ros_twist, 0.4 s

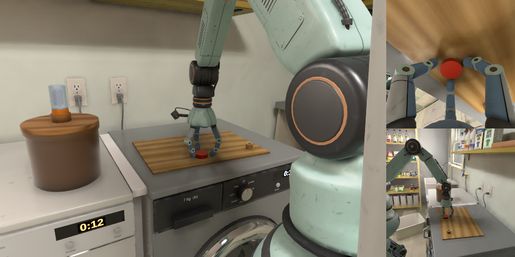R 384 -262 28, 0 0 -100, -13 -99 0, 58, tips 0 -37 147, 32 18 147, -32 18 147. Base. Camera -49 359 328, 58 -77 -28, -79 -61 2

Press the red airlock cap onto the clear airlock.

twist: {linear: {x: -0.001, y: 0.001, z: -0.004}, angular: {x: 0.00, y: 0.00, z: 0.00}}
gripper: {position: 0.058}
thumb: {thumb_x: 0.000, thumb_y: 0.000, thumb_z: 0.000}
index: {index_x: 0.000, index_y: 0.000, index_z: 0.000}
middle: {middle_x: 0.000, middle_y: 0.000, middle_z: 0.000}
cmd_vel: {linear: {x: 0.000, y: 0.000}, angular: {z: 0.000}}
